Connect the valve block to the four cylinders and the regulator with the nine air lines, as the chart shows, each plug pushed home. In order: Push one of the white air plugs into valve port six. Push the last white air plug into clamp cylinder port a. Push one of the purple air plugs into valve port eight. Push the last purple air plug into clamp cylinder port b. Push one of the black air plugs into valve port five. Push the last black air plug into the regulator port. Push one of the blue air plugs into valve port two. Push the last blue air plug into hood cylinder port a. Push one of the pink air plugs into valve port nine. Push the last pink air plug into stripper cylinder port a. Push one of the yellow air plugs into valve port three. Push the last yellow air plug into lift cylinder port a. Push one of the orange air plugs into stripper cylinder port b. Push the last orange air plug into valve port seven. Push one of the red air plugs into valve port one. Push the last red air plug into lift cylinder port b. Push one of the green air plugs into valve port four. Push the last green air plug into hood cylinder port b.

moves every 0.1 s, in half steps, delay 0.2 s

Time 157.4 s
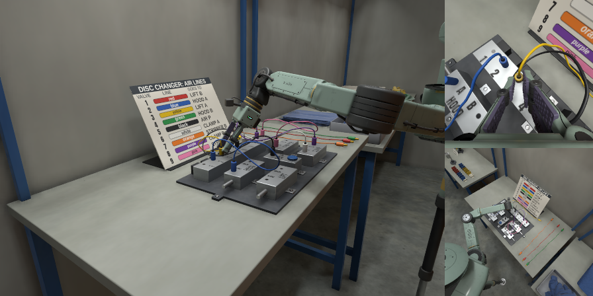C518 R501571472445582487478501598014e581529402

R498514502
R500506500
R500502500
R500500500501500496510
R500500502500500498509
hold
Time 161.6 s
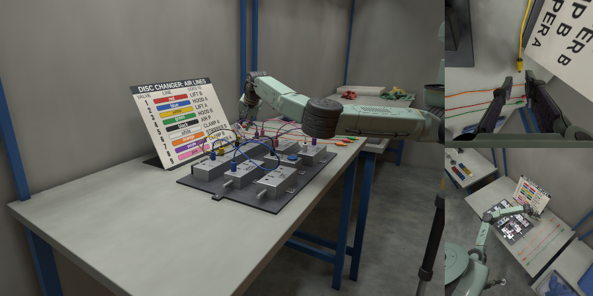C518 R522573556484582555410465526024e567537440

Re518424504
Re519432508
Re522432513
Re523436517
Re519450516
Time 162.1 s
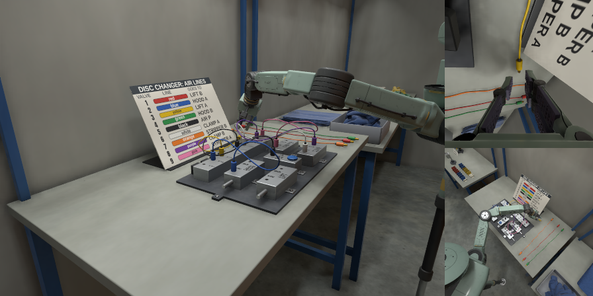C518 R522573555484582555410465526024e572519441

hold
hold
hold
hold
R493520503511504496500e483542482
R485540503522508492500e469588465
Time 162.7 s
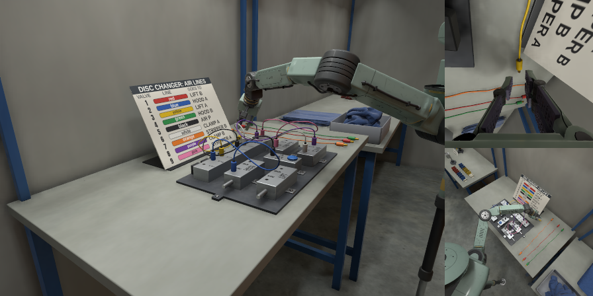C518 R522573555484582555410465526024e574512443

R477552501524508493500
R479546504522506494500
R487534503
R491526502
R492518498500500500500
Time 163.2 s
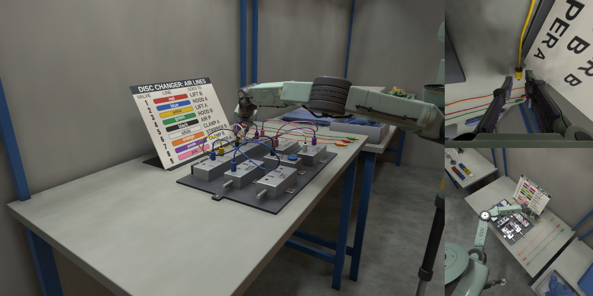C518 R518583557492572569410466525023e569531437

R493514496500500500477
hold
R493510496498498498500
hold
hold
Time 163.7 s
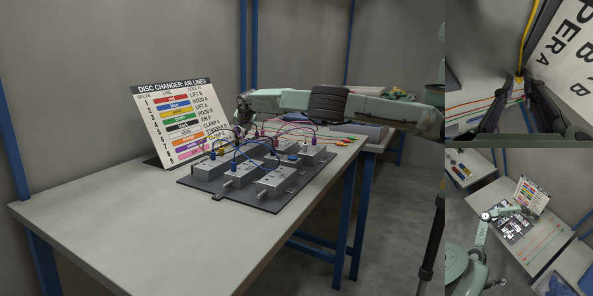C518 R518584557492572569410465526015e568532437

hold
hold
hold
R501488494
R506468493
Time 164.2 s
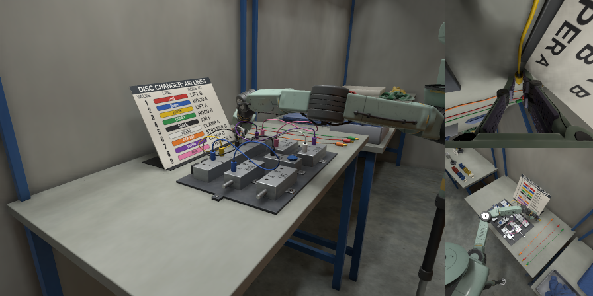C518 R518584557492572569410465526014e568532437

R508448493
R507442497
R502442500
R500444500
R500442500
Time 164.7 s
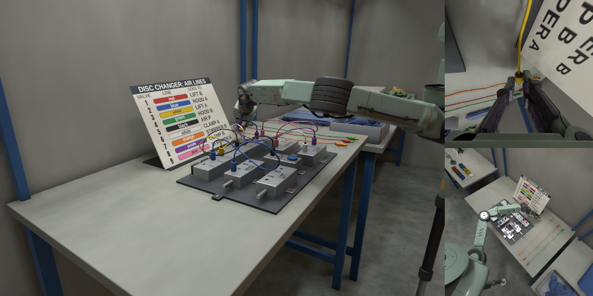C518 R519571556492572569409466525014e570526436

R498438498
R497428495500502500500
R492418488500504500500
R485412472500508500500
R479416457498512500500
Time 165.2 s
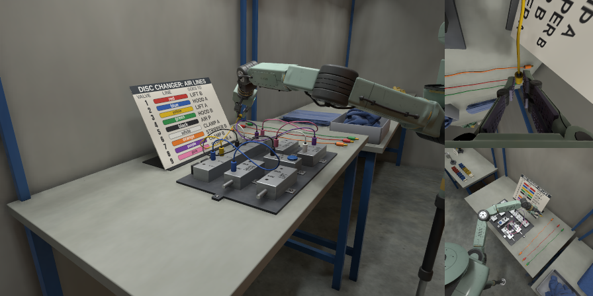C518 R518555555493572569410466526014e572519438

R477430434494514501500
R478442410485514503500e508484490
R491462390472510504500e508490479
R504476376460508506500e508496473
R515492370453504509500e510492463
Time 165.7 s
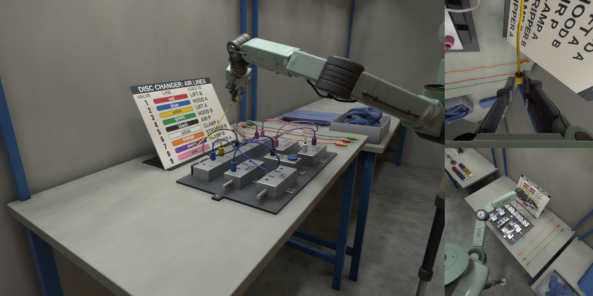C518 R514537532498581559414468541014e574515435

R520498367448502512500e515488458
R522502366448504516500e518486453
R525502364445504517500e525478450
R524502366447504519500e536466446
R524500366447506519500
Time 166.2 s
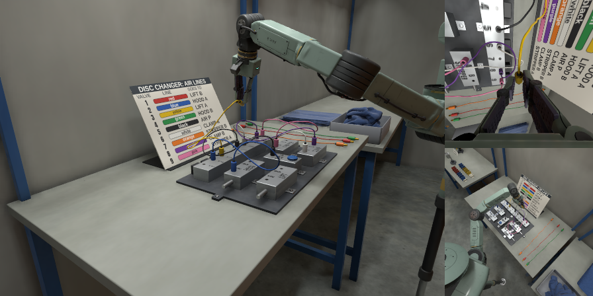C518 R519536498487597519419478555014e578512422

R525502364446508521500e548466439
R524500368448508522500e542484435
R522500366450508524500e550486429
R523500364450510526500e563480425
R524506368451514527500e568492420
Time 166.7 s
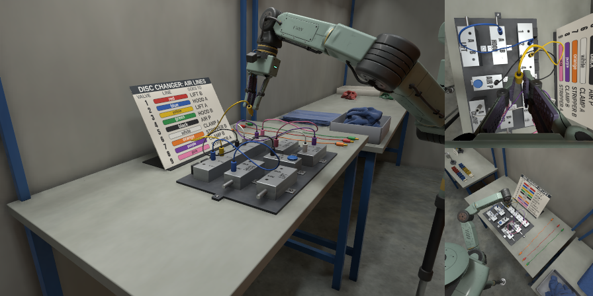C518 R525536463466591478427489568014e590505405

R523514372455518527500e563518413
R520528377459522528500e573532405
R517542391468526526500e583538407
R514562415478530518500
R509574439488532510500
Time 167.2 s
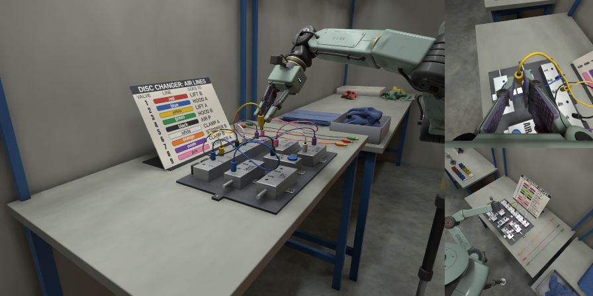C518 R529541435442570459441499581014e609509382

R504576460495528505500
R503564476499524504500
R503548484500518502500
R502534488500514500500
R499518494
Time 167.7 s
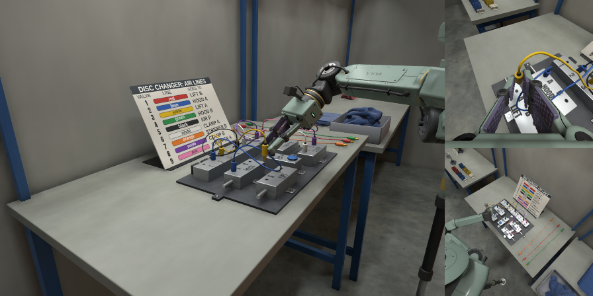C518 R531558424429564470461501592014e624523368

R500510498
hold
hold
hold
hold
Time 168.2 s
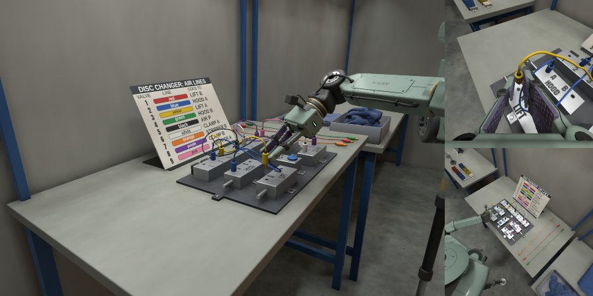C518 R531561424429564472464501593014e626525366

hold
R503514495
R508530490500502502500
R506534491
R503530497
R500520500
R499512504
